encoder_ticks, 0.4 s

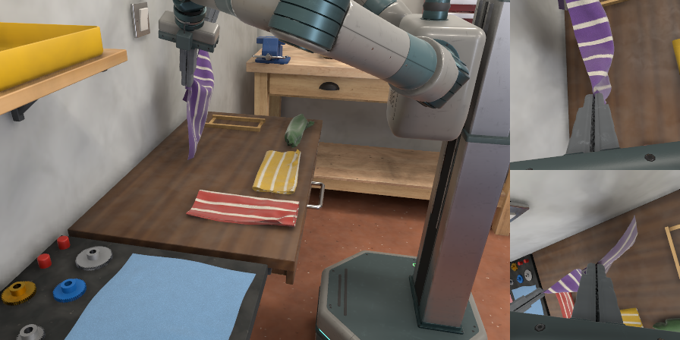R joints 134 22 -121 84 -43 56 76, 686 -25 1151, 26 42 -87, -42 -76 -50, 1. L joints 123 49 -110 97 119 -67 -46, 655 229 1067, 23 -39 -89, -97 -6 -23, 2. Torso joints 594. Base. Camera 279 1210 1333, 18 -88 -45, -98 -20 1
3577,2297,670,3004,1563,2687,2914,1,3451,2607,799,3151,3397,1282,1530,2,594,0,0,2048

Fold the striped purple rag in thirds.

3570,2301,617,3007,1618,2618,3077,0,3475,2539,780,3067,3357,1209,1510,1,595,0,0,2048
